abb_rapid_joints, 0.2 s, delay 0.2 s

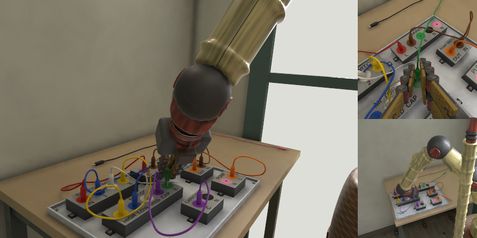R joints -55 27 15 108 -64 51 -42, 493 330 73, 58 -38 -72, -53 -85 1, 10. Torso joints 140. Camera 107 737 316, 65 -73 -22, -74 -67 6
MoveAbsJ [-55.3,26.6,15.2,107.8,-63.5,50.7,-41.6], vmax, fine, tool0;
g_MoveTo 9.9;
Set_torso [140.3];

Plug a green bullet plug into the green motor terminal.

MoveAbsJ [-50.3,24.5,11.7,108.9,-47.5,41.5,-59.5], vmax, fine, tool0;
g_MoveTo 0.2;
